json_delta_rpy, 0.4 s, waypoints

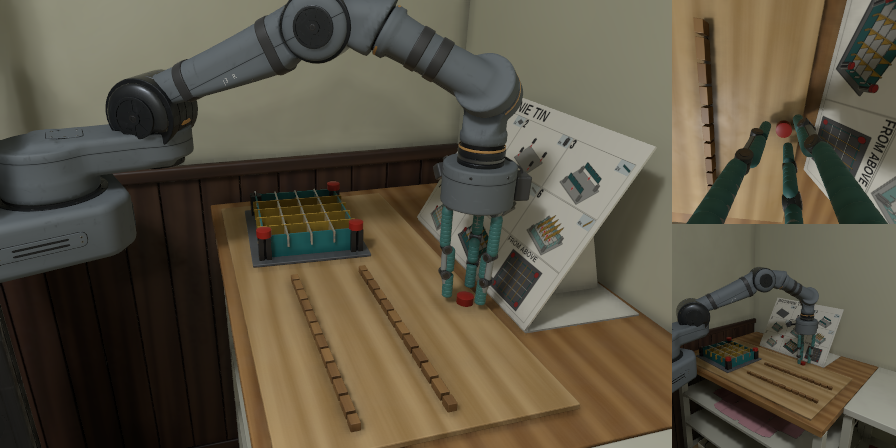R 557 -362 36, 0 1 -100, 85 53 0, 42. Base. Camera -9 -873 470, 50 77 -41, 84 -54 0

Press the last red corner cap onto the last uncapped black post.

{"arm": {"position": {"x": -0.4, "y": -0.2, "z": -8.3}, "rotation": {"roll": -0.5, "pitch": 0.2, "yaw": 0.0}, "grip": 0.14}}
